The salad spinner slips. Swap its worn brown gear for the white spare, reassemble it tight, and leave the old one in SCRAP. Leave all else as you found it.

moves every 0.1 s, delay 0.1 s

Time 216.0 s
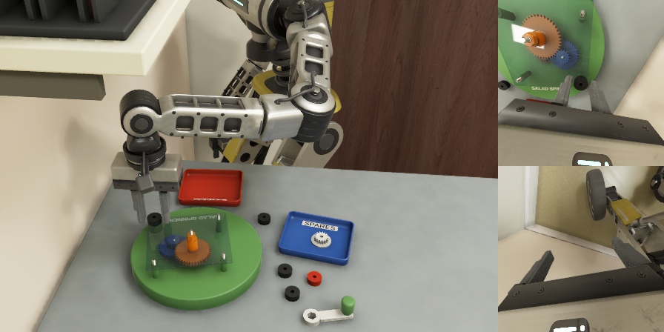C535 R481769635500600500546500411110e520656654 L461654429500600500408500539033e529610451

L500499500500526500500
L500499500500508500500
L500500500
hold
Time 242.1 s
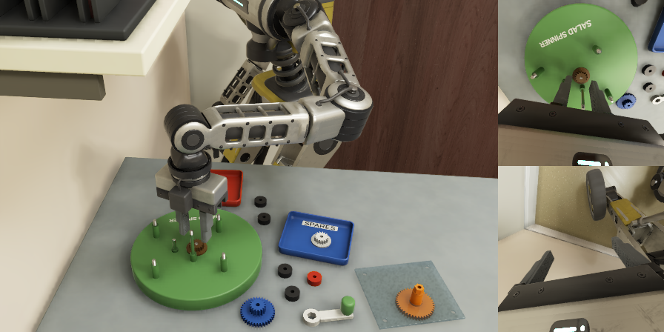C535 R481769635500600500546500411110e520656654 L481660422500600500590500456033e546610451

L500513500
L499506500
hold
hold
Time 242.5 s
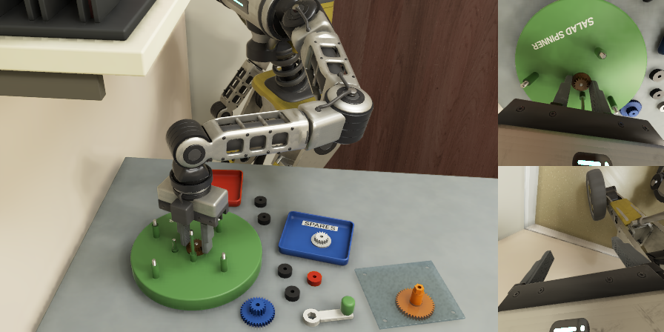C535 R481769635500600500546500411110e520656654 L481662422500600500590500456033e546611452

L501500500500500500466
hold
L500500500
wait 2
L500495500
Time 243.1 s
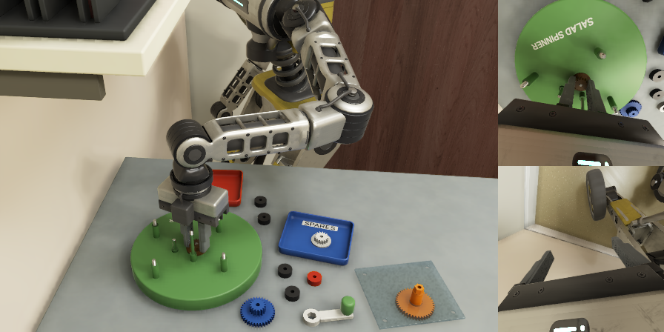C535 R481769635500600500546500411110e520656654 L481662422500600500590500456022e546611452

L500488500
L500476500
L500463500
L500456505
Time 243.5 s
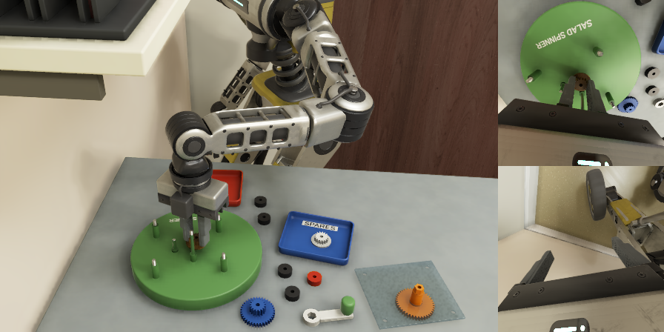C535 R481769635500600500546500411110e520656654 L481652421500600500590500456022e545609451

L500455513500500500500
L501467527
L503486543
L503498554
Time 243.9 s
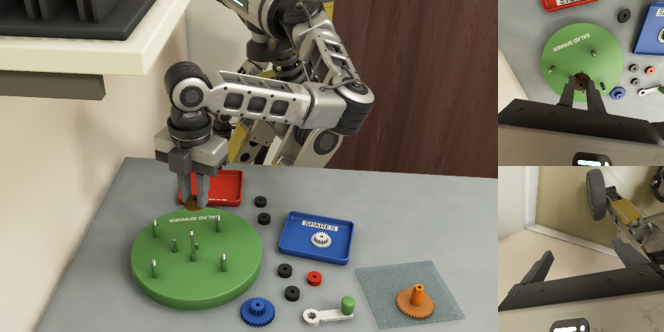C535 R481769635500600500546500411110e520656654 L481638433500600499590500456022e548606451

L503501557
L503501557
L503501557
L503509554
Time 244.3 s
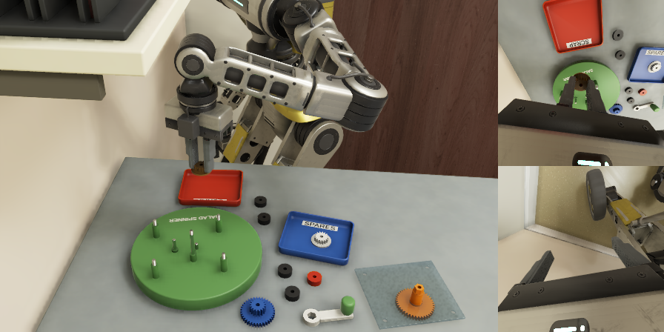C535 R481769635500600500546500411110e520656654 L482638455500600499590500456022e551605452

L503522549
L502537534
L500549516
L500550505
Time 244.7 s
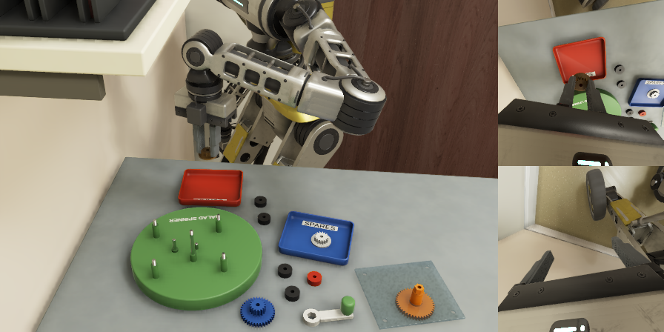C535 R481769635500600500546500411110e520656654 L483650472500600500590500456022e551609452

L500543501e503505502
L500531500e502502501
L500520500
L500510500
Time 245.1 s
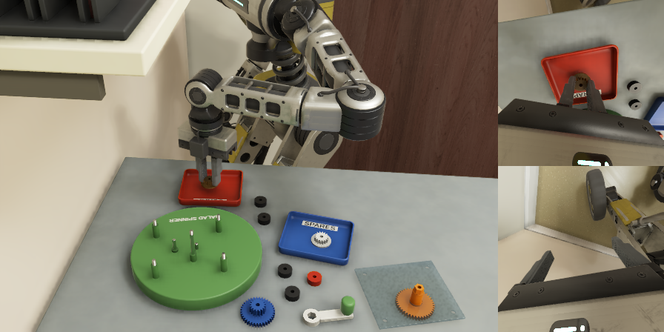C535 R481769635500600500546500411110e520656654 L483667473500600500590500456022e552610453

L500504500
hold
hold
L500501500500500500511
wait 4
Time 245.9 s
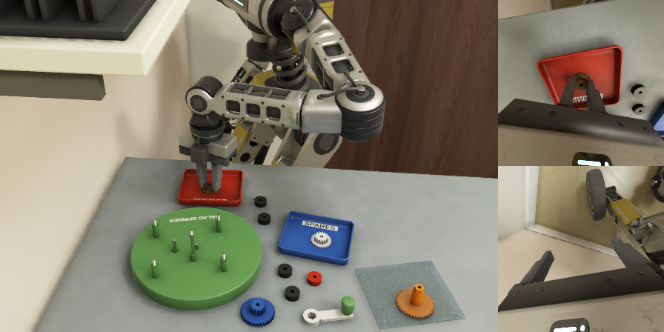C535 R481769635500600500546500411110e520656654 L483669473500600500590500456022e552611453

hold
L500498500
L500491500
L500482500
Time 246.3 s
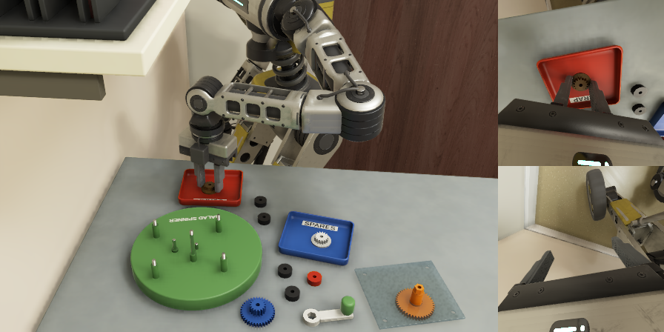C535 R481769635500600500546500411110e520656654 L483667473500600500590500456033e552610453

L500470500
L501459499
L507453495
L516456489
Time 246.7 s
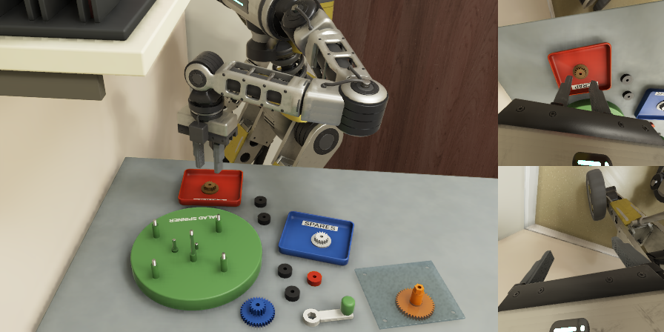C535 R481769635500600500546500411110e520656654 L484651472500600500590500456033e553606452

L529471479
L540487471
L545496468
L545499467e548464531
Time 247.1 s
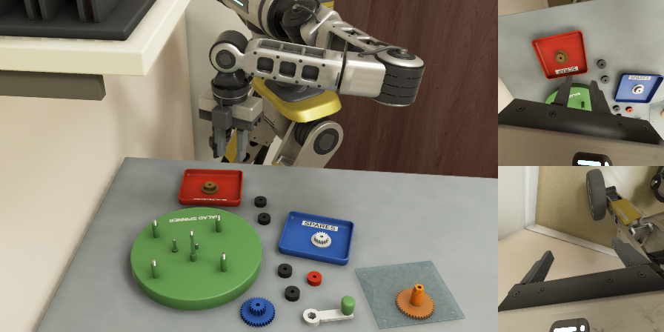C535 R481769635500600500546500411110e520656654 L500642461500600500590500456033e572591460

L545500467e540472532
L545500466e532478530
L545500466
L545502467
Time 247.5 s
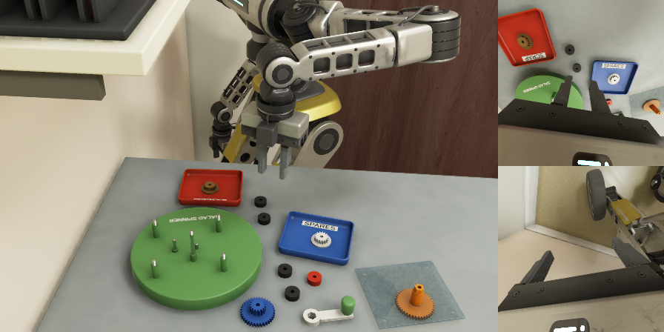C535 R481769635500600500546500411110e520656654 L520642446500600500590500457033e587581473

L544506468
L540514472
L527527480
L514535489e499505497
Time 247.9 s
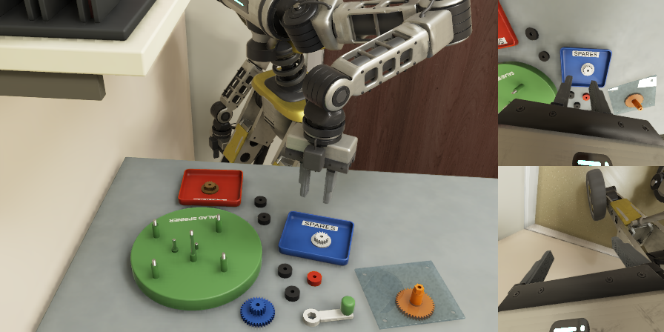C535 R481769635500600500546500411110e520656654 L537651434500600500590500457033e591578479

L505530496e498507495
L501519499
L499509501
hold
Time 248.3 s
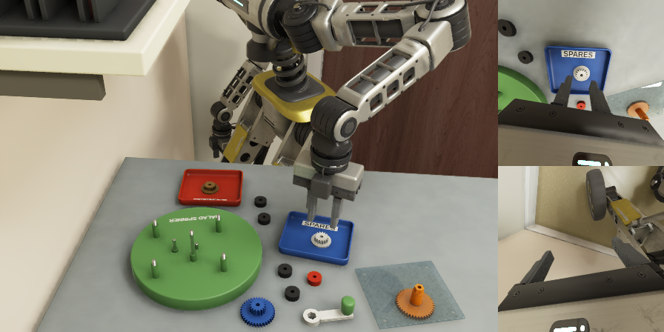C535 R481769635500600500546500411110e520656654 L538659433500600500590500456033e590580477

hold
hold
L500504500
L501510500
L501517500
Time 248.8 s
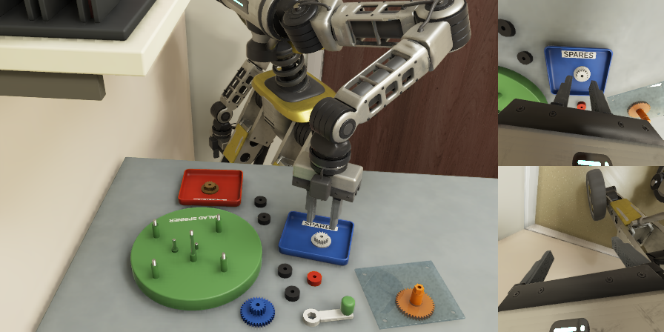C535 R481769635500600500546500411110e520656654 L538661433500600500590500456033e590580477

L501520499
L500518499
L500512500
L500506500
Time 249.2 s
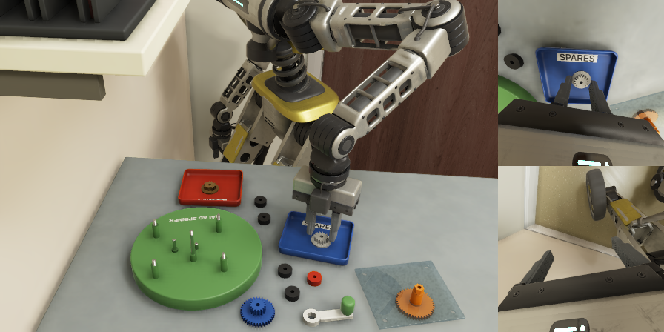C535 R481769635500600500546500411110e520656654 L538668433500600500590500456033e588581474

hold
hold
hold
L501500501500500500467
hold
